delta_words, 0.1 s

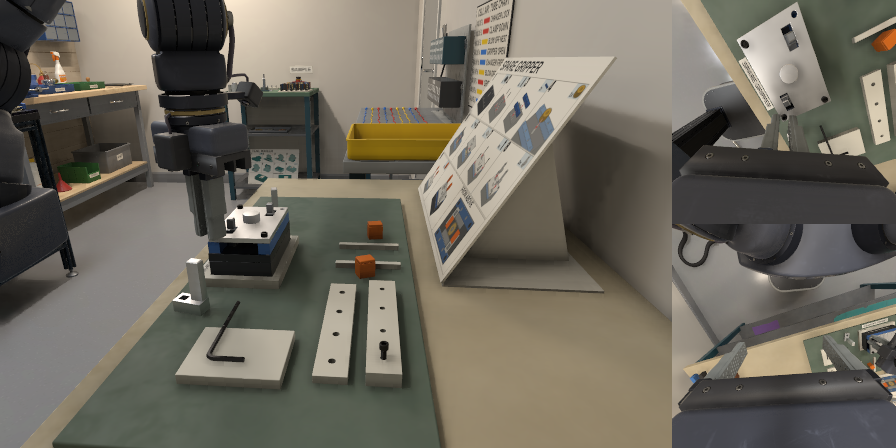R -372 -54 213, 0 100 0, 31 0 95, 110. L -151 182 474, 0 100 0, 81 0 -59, 12. Base. Camera 266, 0 36 93, 100 1 0

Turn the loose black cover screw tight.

R right 0 tipaway 0 L right 3 near 2 ccw 31 B500500500
